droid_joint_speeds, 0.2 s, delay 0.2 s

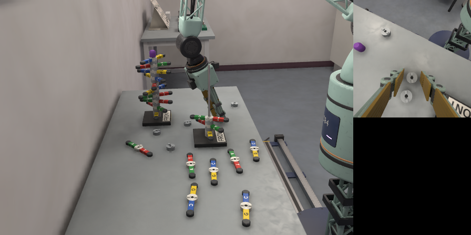R joints 17 49 123 -29 28 -9, 511 -230 31, -35 -13 -93, -35 94 0, 50. Torso joints 149. Camera 679 1141 645, 1 -91 -41, -100 1 -4

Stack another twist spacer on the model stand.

[0.00, 0.00, 0.00, 0.00, 0.00, 0.00, 0.89, 0.000]
